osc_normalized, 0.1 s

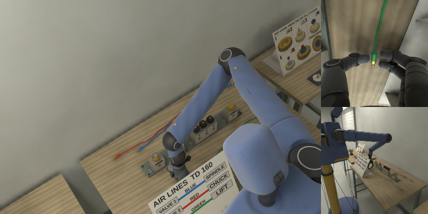R 552 -65 13, 0 0 -100, -99 -11 0, 22, tips 0 -23 158, 15 22 160, -15 22 160. Base. Camera -131 388 1675, 54 -31 -78, -60 -80 -9

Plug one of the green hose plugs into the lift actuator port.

[-0.001, 0.000, -0.016, 0.000, 0.000, 0.000, 0.71, 0.000, 0.000, 0.000, 0.000, 0.000, 0.000, 0.000, 0.000, 0.000, 0.000, 0.000, 0.000]
